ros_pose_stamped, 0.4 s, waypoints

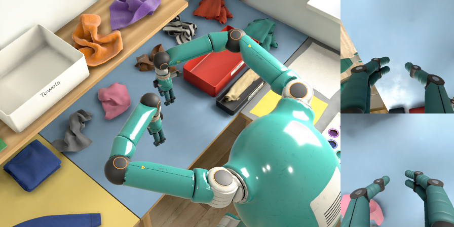R 587 -56 80, -2 1 -100, -95 31 2, 33, tips 0 -25 146, 12 25 147, -12 25 147. L 473 137 115, 1 0 -100, 95 -31 1, 33, tips 0 25 146, 12 -25 147, -12 -24 147. Base. Camera -223 768 1614, 39 -41 -82, -76 -65 -4
right_pose: {position: {x: 0.5866, y: -0.0561, z: 0.0800}, orientation: {x: 0.588, y: -0.809, z: -0.010, w: 0.004}}
right_gripper: {position: 0.0329}
right_thumb: {thumb_x: 0.0000, thumb_y: -0.0254, thumb_z: 0.1458}
right_index: {index_x: 0.0115, index_y: 0.0245, index_z: 0.1471}
right_middle: {middle_x: -0.0115, middle_y: 0.0246, middle_z: 0.1469}
left_pose: {position: {x: 0.4733, y: 0.1375, z: 0.1150}, orientation: {x: 0.808, y: 0.589, z: 0.003, w: 0.005}}
left_gripper: {position: 0.0327}
left_thumb: {thumb_x: 0.0000, thumb_y: 0.0255, thumb_z: 0.1458}
left_index: {index_x: 0.0115, index_y: -0.0246, index_z: 0.1470}
left_middle: {middle_x: -0.0115, middle_y: -0.0241, middle_z: 0.1472}
base: {forward: 0.0000, left: 0.0000, turn_left: 0.000}

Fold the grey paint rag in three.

right_pose: {position: {x: 0.5866, y: -0.0562, z: 0.0801}, orientation: {x: 0.588, y: -0.809, z: -0.010, w: 0.003}}
right_gripper: {position: 0.0328}
right_thumb: {thumb_x: 0.0000, thumb_y: -0.0246, thumb_z: 0.1458}
right_index: {index_x: 0.0115, index_y: 0.0238, index_z: 0.1470}
right_middle: {middle_x: -0.0115, middle_y: 0.0239, middle_z: 0.1468}
left_pose: {position: {x: 0.4733, y: 0.1374, z: 0.1151}, orientation: {x: 0.808, y: 0.590, z: 0.003, w: 0.005}}
left_gripper: {position: 0.0328}
left_thumb: {thumb_x: 0.0000, thumb_y: 0.0247, thumb_z: 0.1458}
left_index: {index_x: 0.0115, index_y: -0.0239, index_z: 0.1469}
left_middle: {middle_x: -0.0115, middle_y: -0.0233, middle_z: 0.1471}
base: {forward: 0.0089, left: 0.0140, turn_left: 0.029}
